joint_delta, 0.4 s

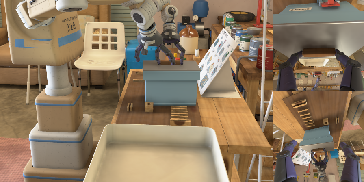R joints 116 48 -113 94 -53 30 -17, 467 -232 266, 15 52 -84, -96 28 0, 125, tips 0 -71 146, 0 70 146. L joints 100 4 -117 53 -37 39 -16, 530 3 197, 4 -58 -82, 100 7 0, 83, tips 0 51 146, 0 -49 147. Torso joints 528. Base. Camera 498 -1470 608, -8 93 -35, 100 8 0

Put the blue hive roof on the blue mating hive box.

R500500500500500500500501t500500500i500500500 L487498497494507495495485t500480499i500529496 B500500500
